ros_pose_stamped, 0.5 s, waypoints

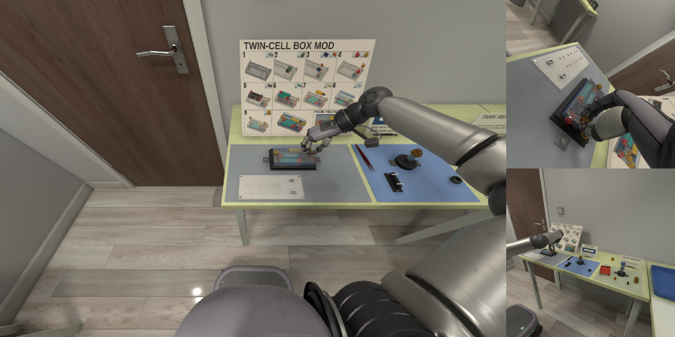R 483 -186 45, 1 2 -100, 5 100 2, 6, tips 11 30 104, 20 47 105, 6 50 105, -8 34 54. Base. Camera 123 -1 457, 58 1 -82, 1 -100 0
pose: {position: {x: 0.4832, y: -0.1862, z: 0.0449}, orientation: {x: 0.026, y: 1.000, z: 0.011, w: 0.002}}
gripper: {position: 0.0062}
thumb: {thumb_x: 0.0114, thumb_y: 0.0299, thumb_z: 0.1038}
index: {index_x: 0.0200, index_y: 0.0472, index_z: 0.1045}
middle: {middle_x: 0.0057, middle_y: 0.0502, middle_z: 0.1049}
ring: {ring_x: -0.0082, ring_y: 0.0340, ring_z: 0.0537}
base: {forward: 0.0000, left: 0.0000, turn_left: 0.000}

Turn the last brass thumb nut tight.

pose: {position: {x: 0.4821, y: -0.1845, z: 0.0443}, orientation: {x: 0.492, y: 0.870, z: 0.016, w: 0.011}}
gripper: {position: 0.0000}
thumb: {thumb_x: 0.0149, thumb_y: 0.0447, thumb_z: 0.0979}
index: {index_x: 0.0190, index_y: 0.0417, index_z: 0.1024}
middle: {middle_x: 0.0046, middle_y: 0.0406, middle_z: 0.1009}
ring: {ring_x: -0.0082, ring_y: 0.0340, ring_z: 0.0509}
